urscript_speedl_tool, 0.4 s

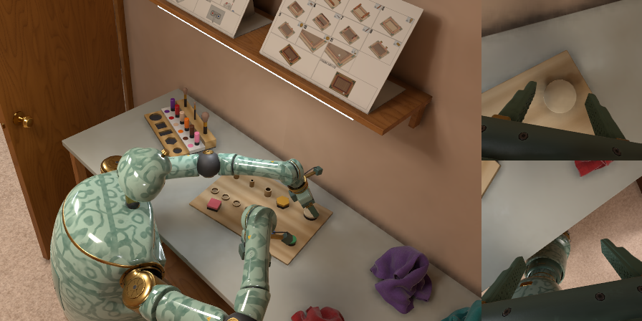R 100 1215 906, 0 100 0, 33 0 -94, 110. L 329 1354 1299, 49 87 10, 20 0 -98, 72. Base. Camera 1413, 3 66 75, 100 -5 0

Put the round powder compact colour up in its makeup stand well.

speedl(in_tool([0.000, 0.000, 0.000, 0.00, 0.00, 0.00]), a=5) # right
rq_move(0) # right
speedl(in_tool([-0.022, -0.002, 0.037, 0.00, 0.00, 0.00]), a=5) # left
rq_move(87) # left
set_base([0.000, 0.000, 0.000])
